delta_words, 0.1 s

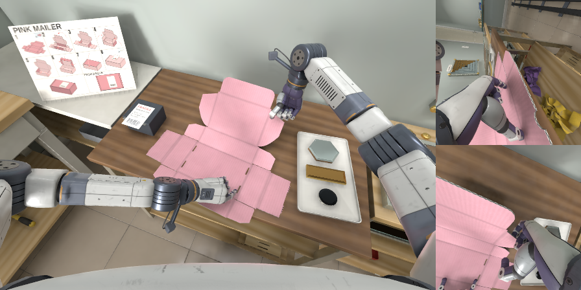R 187 529 480, -49 67 -56, 44 74 51, 30, tips 16 16 107, 16 79 107, 6 43 74, -10 40 66, -22 39 60. L 3 646 288, 19 74 64, -96 0 28, 71, tips 14 13 122, 15 -103 124, 6 -44 74, -10 -40 66, -21 -39 60. Base. Head 0 55. Camera 658, 0 81 58, 100 0 0

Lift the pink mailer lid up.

R left 8 up 10 near 13 tipnear 1 tipleft 1 close 1t500500500i500497500m500500500r500500500l500500500 L left 3 down 11 away 2 tipleft 1 close 15t504494501i507512503m500500500r500500500l500500500 B500500500
